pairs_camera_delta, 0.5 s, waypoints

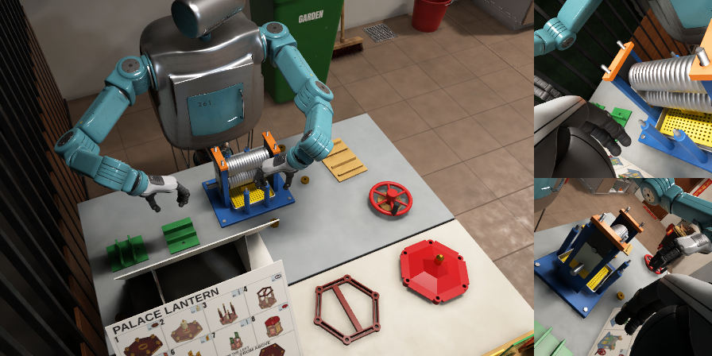R -270 72 1287, 3 65 76, 91 -33 24, 47, tips 15 16 124, 21 78 125, 4 78 125. L 23 21 1356, 0 65 76, 99 9 -7, 46, tips 15 -16 124, 22 -78 125, 4 -77 125. Base. Camera 1246, 0 -65 -76

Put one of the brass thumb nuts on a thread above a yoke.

R: position x=+1 y=+11 z=+12 rotation rx=+0.0 ry=+0.3 rz=-0.2 thumb thumb_x=+0 thumb_y=+0 thumb_z=+0 index index_x=+0 index_y=-1 index_z=+0 middle middle_x=+0 middle_y=+0 middle_z=+0 | L: position x=+1 y=+10 z=+12 rotation rx=+0.1 ry=+0.0 rz=-0.2 grip=-1 thumb thumb_x=+0 thumb_y=+0 thumb_z=+0 index index_x=+0 index_y=+1 index_z=+0 middle middle_x=+0 middle_y=+1 middle_z=+0 | base forward=+0 left=+0 turn_left=+0.0
